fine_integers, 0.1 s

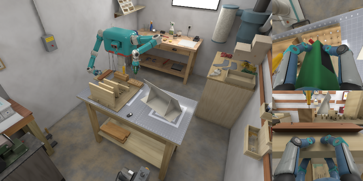R 397 -63 969, 1 100 1, 71 0 -70, 22, tips 0 -17 122, 17 0 122, 0 18 123, -18 0 123. L 321 435 1153, 0 0 -100, -48 88 0, 35, tips 0 23 123, 24 0 122, 0 -25 122, -24 0 122. Base. Camera 1670 1226 2123, -67 -39 -63, -50 86 0
39688,-6299,96892,-14768,-6064,-6297,2156,0,-1676,12245,1746,0,12238,0,1820,12298,-1808,0,12252,32080,43542,115261,7794,-30420,12,3478,0,2349,12256,2400,0,12202,0,-2469,12245,-2424,0,12217,0,0,0

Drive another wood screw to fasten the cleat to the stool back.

39680,-6289,96917,-14747,-5990,-6251,666,-200,517,10914,-1753,800,9437,-500,-2480,7946,2393,600,8050,32066,43528,115256,7787,-30412,16,1993,0,-911,10202,-1899,200,8705,0,1932,8549,1875,200,8622,-4,0,0
